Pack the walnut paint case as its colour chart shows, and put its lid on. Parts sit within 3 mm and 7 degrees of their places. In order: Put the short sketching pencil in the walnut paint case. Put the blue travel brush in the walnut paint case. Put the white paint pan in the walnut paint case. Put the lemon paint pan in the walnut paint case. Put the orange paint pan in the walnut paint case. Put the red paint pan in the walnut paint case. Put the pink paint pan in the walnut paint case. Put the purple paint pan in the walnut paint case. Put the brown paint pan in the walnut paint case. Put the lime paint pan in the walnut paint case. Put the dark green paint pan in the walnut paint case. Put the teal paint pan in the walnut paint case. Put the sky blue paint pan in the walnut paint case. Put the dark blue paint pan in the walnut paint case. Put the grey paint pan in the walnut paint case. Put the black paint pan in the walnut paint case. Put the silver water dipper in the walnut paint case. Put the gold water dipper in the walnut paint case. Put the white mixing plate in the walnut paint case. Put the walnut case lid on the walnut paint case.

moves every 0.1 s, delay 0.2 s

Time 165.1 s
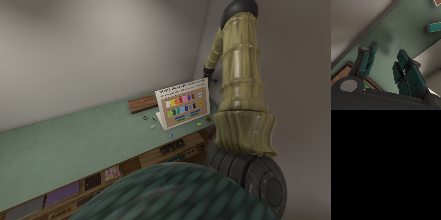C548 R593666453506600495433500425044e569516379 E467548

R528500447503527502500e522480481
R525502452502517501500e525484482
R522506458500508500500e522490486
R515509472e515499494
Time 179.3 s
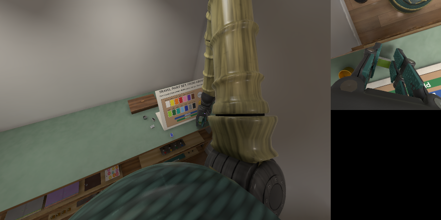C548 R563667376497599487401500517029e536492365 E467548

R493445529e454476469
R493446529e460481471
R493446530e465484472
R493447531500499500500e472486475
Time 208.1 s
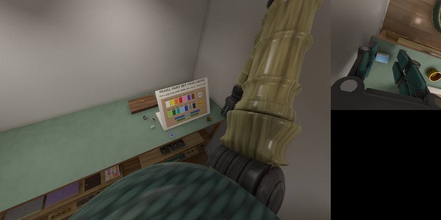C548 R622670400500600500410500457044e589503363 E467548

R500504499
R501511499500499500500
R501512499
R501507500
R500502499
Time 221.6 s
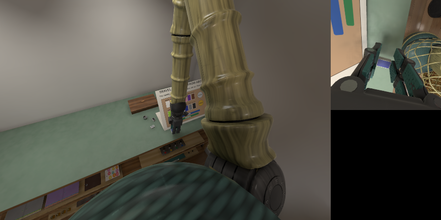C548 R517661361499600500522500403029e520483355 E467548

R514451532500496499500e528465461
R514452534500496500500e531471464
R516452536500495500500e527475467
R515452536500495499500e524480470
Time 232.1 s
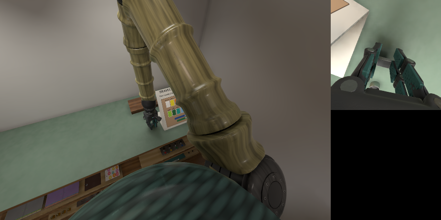C548 R472669373500600500420500441029e477494345 E467548

R469488550500499500500
R478489555501498500500
R494490558501493501500e506511517
R510492558501487501500e522508529
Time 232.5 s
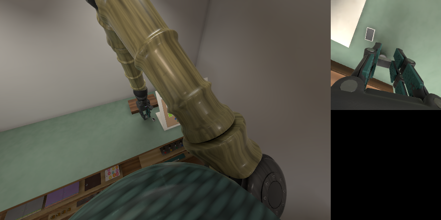C548 R460663394501600500420500439029e467499340 E467548

R525493555500483501500e533506534
R534494551500480500500e538505534
R540494546501479500500
R544495543501478500500
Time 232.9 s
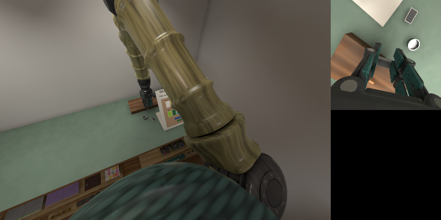C548 R468660417500600499437499422029e479501353 E467548

R547496540501477500500
R548497538500476500500
R549498537500475500500
R549498536500475500500
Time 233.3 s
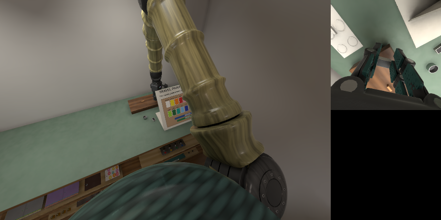C548 R488658435500600500467500405029e499503365 E467548

R550500535501476500500e554509522
R551501535501477500500
R551503535500478500500
R550503535500479500500
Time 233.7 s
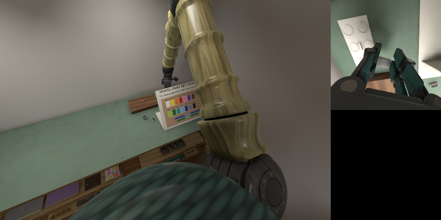C548 R510658451500600500503500400029e522508375 E467548

R549503535501480500500
R550503535501482500500
R550504536501487500500e542526513
R549505536501492500500
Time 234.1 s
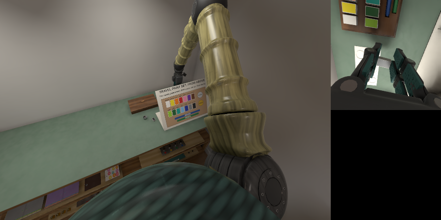C548 R532659466500600500533500406029e542517382 E467548

R549506536501496500500
R547506535
R543507532
R536509527
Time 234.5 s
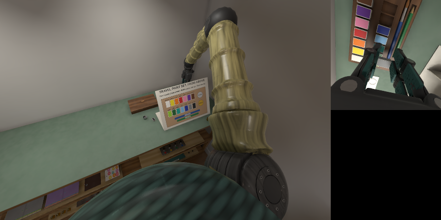C548 R553662482500600500540500408029e556530387 E467548

R525510518
R514510511
R506505505
hold
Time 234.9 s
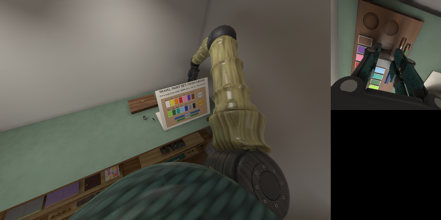C548 R565667491500600500540500408029e560542390 E467548

hold
hold
hold
hold
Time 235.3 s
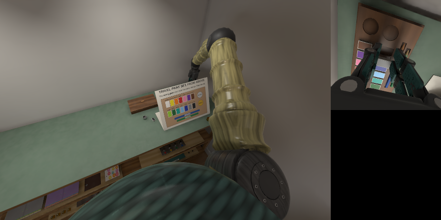C548 R565667491500600500540500408029e560543390 E467548

R500504500
R500508500
R499509499
R499506499
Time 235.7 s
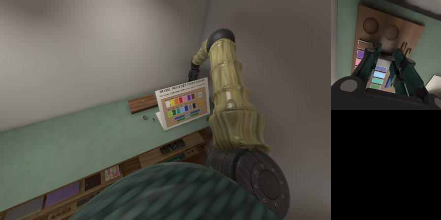C548 R565669491500600500540500408029e560544391 E467548

R499504499
R499503499
hold
hold
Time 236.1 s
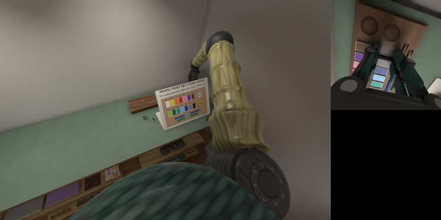C548 R565671492500600501540501408029e560546392 E467548

hold
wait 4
R499499499500500500510
R499499499500500500506
hold
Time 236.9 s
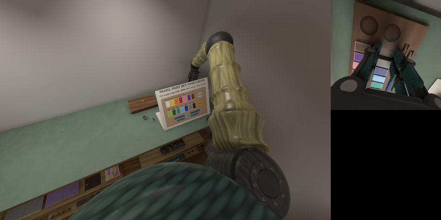C548 R565671491500600500540500408029e560546391 E467548

hold
R500497500
R500492500
R496486496500500500509
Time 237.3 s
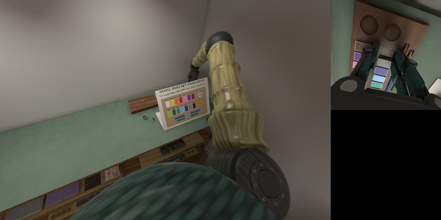C548 R565671491500600500540500408035e560546391 E467548

R485480487500500499500
R472478478500499498500
R459482469501498498500
R452489462501498497500
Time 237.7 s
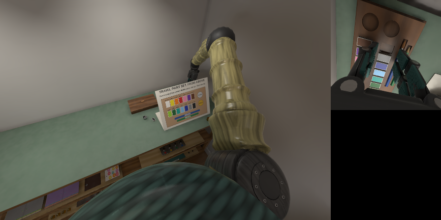C548 R561666488500600500540500408044e556535388 E467548

R450494460501498496500
R450497461501498496500e464473489
R452499461501497496500
R453500462501497497500
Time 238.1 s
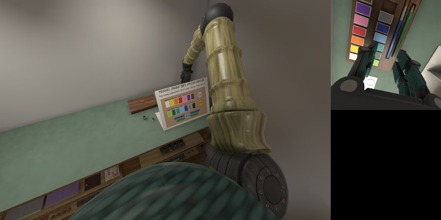C548 R541662472505600503543501410044e541519383 E467548

R454501462501497497500
R452500462501497496500
R450498461501497496500
R450498461502497496500
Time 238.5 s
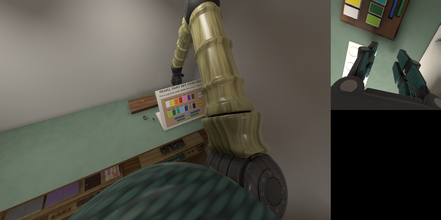C548 R521662456510599506547501412044e521510376 E467548

R452499461502497496500e449488476
R452500461502497496500
R453500462502497496500
R451499461501497497500
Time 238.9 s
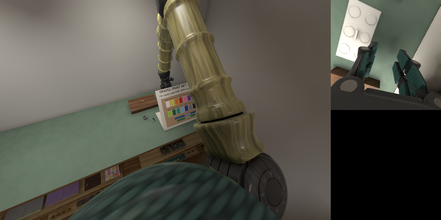C548 R500662440516598510551500414044e498505366 E467548

R452499460501498497500
R456499458502498497500
R459500455502497497500
R468499451502497497500e462495460
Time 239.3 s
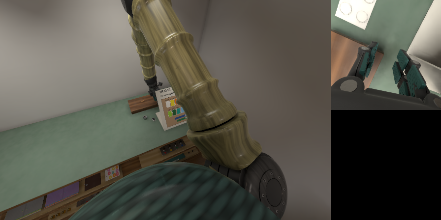C548 R480662423520597513554500416044e475503351 E467548

R488500448501498497500
R507503450501498498500
R521509459501499498500
R524514471
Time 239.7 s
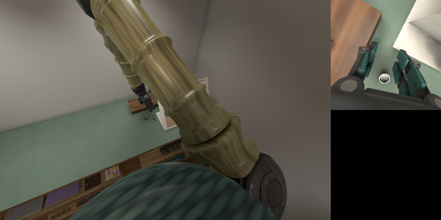C548 R470662402524596517557500418044e461500334 E467548

R515517485
R507516494
R502509498
R500502500500499500500
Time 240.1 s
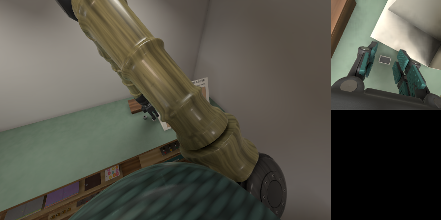C548 R477668391525595518558500418044e458503333 E467548

hold
hold
hold
R500507500500499499500
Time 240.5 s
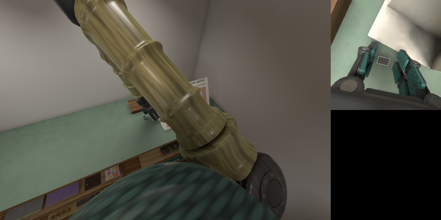C548 R478669391525595518558500419044e458503334 E467548

R500513501
R500512501500499500500
R500506500
R500501499
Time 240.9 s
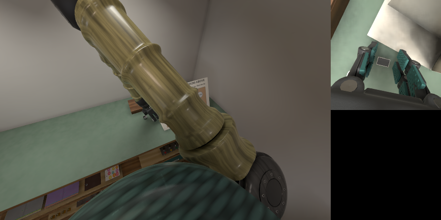C548 R478673391525595518559500419044e456507335 E467548

hold
R499500500500500500479
hold
hold
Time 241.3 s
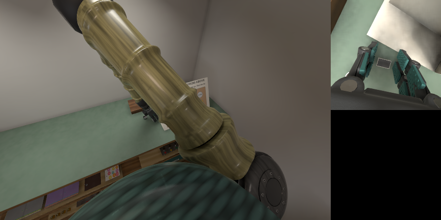C548 R478673391525595518559500420044e456507336 E467548

hold
hold
R500500499500500500493
hold
hold
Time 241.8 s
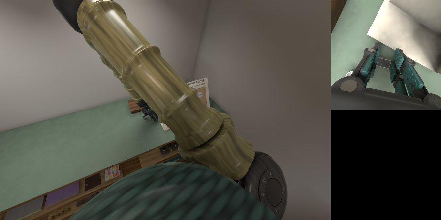C548 R478674391525595518559500420029e456507336 E467548

hold
R500495500
R499490502
R494486513500503500500
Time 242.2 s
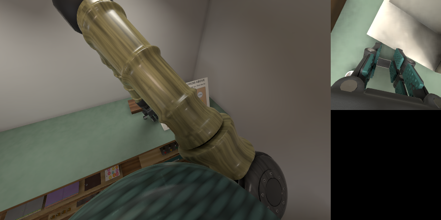C548 R478673391525595518559500420029e456507335 E467548

R489485527500507500500
R490487543500513500500e512502517
R496489552500516500500e515507524
R510484553500512500500e521503525
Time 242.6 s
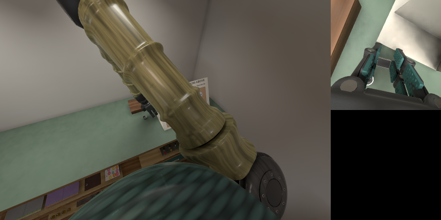C548 R474667402527595516550500414029e460505338 E467548

R523479548501506500500e527496523
R534478544e531493523
R539482541
R542488540500500500500
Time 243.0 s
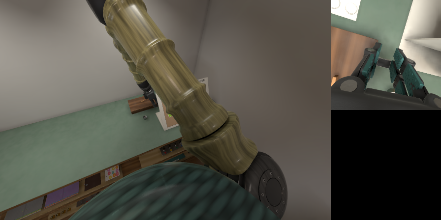C548 R483659423528595512540500408029e471505349 E467548

R545492539
R547497537
R548499536
R547501536e537509526
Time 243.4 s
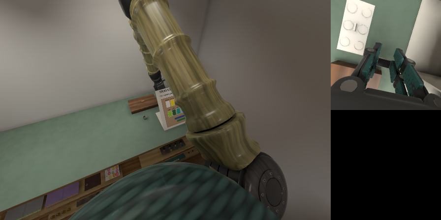C548 R502655440528595512540500408029e486505360 E467548

R547502536
R548503536
R547503536
R548504536
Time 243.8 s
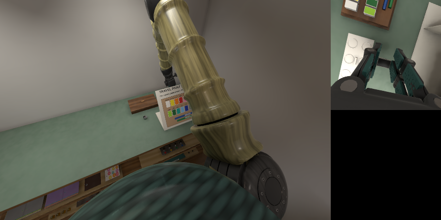C548 R522656456528595512540500408029e502510371 E467548

R547504537
R547504537e540520521
R547505537
R546505537
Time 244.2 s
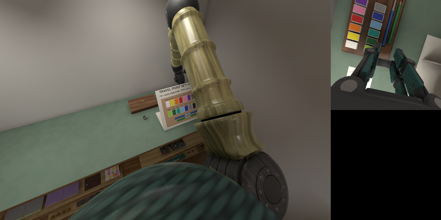C548 R543658472528595511540499408029e518518380 E467548

R544506536
R539507533
R533509527
R523511519
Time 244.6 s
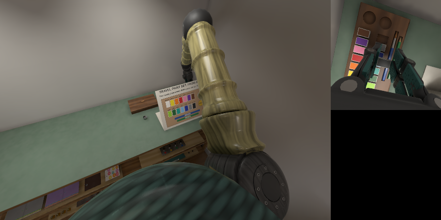C548 R562661487528595511540499408029e534531388 E467548

R512511511
R504506505
hold
hold
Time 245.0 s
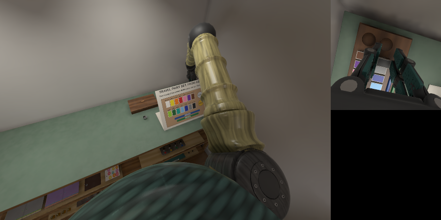C548 R570666493528595512540500408029e539539390 E467548

hold
hold
hold
R499503499
R498506499
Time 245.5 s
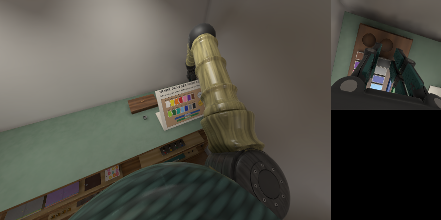C548 R569666493528595512540500408029e539539390 E467548

R499508499
R499506499
R500505499
R500503499
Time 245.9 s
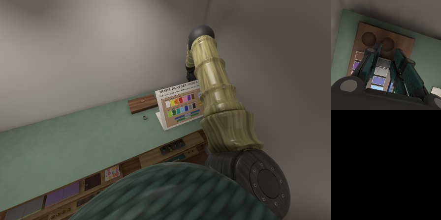C548 R569669493529595512540500408029e538541391 E467548

hold
hold
R500500499
R500497499499500501500
hold
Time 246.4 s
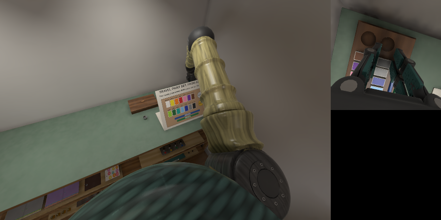C548 R569669493528595512540500408029e538541391 E467548

R499498499
R499501499
R499503500
hold
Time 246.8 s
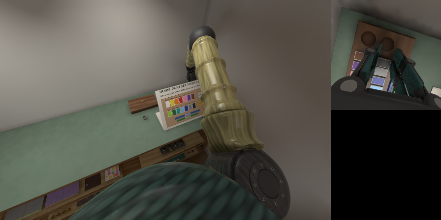C548 R569669493527595512540500408029e539541391 E467548

R500503499
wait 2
R501500499500500499500
R501498499
hold
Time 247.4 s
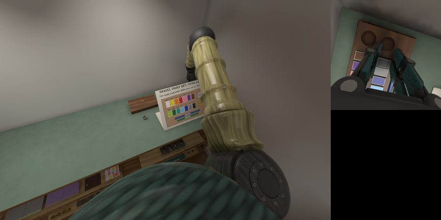C548 R569669493527595512540500408029e539541392 E467548

R500499499
R500501499
R499502499
R499502499
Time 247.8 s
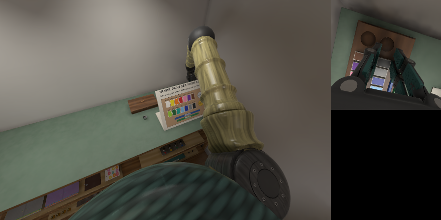C548 R569669493528595512540499408029e539541391 E467548

R500501499
R500500499
hold
hold
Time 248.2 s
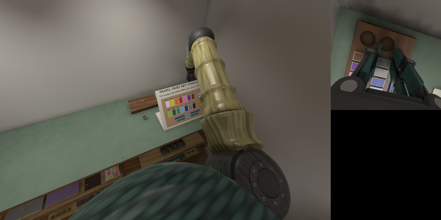C548 R569670493528595512540500408029e539542392 E467548

R500500499500500500510
R500500499500500500506
hold
R499499500
R499495500
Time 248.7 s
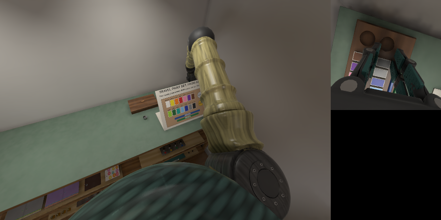C548 R569670493528595512540500408035e539542391 E467548

R499490500
R492486494500500500511e497486496
R480487483e490476492
R466488474500500501500
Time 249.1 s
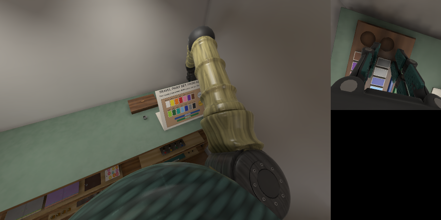C548 R569668493528595512540500408035e538539390 E467548

R457492466499501502500
R452496463498501503500
R452498462498500503500
R452499462498500503500
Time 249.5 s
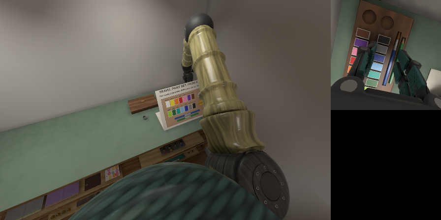C548 R554664481526596511539500408046e528526386 E467548

R451500462498500504500
R451499463498500504500e481480486
R451500461497500504500e481482486
R451499462497500504500e481483486
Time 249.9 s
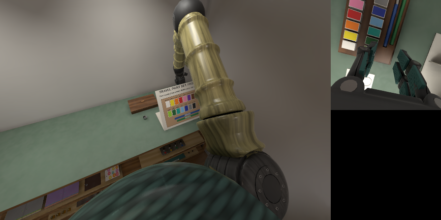C548 R533664465521597510540500408046e517517379 E467548

R451500462498501504500
R452499463498501505500
R451500462497500505500
R452500463498500504500
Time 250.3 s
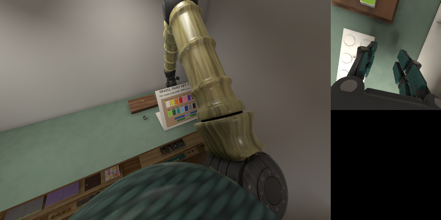C548 R512664448516599507539500408046e508509373 E467548

R451500463498500504500
R451499462498500504500e485490487
R452499462498500505500e486491487
R452500461498500505500e483492486
